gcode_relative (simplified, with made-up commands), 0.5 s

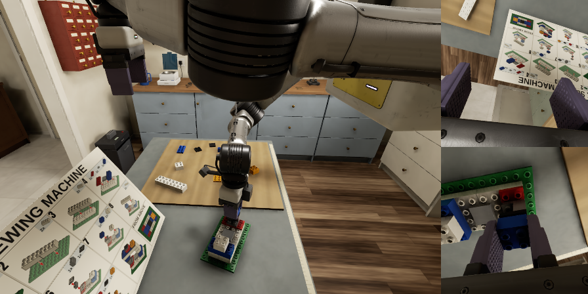R 388 76 87, 0 0 -100, -41 -91 0, 31. L 614 49 442, 0 0 -100, 0 100 0, 94. Base. Camera 437 516 549, -3 -86 -50, -100 3 0

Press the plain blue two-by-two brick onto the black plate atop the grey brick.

T1 G91 G1 X-0.9 Y-1.9 Z-0.9 A-0.1 B-0.2 C-0.2 S0.4
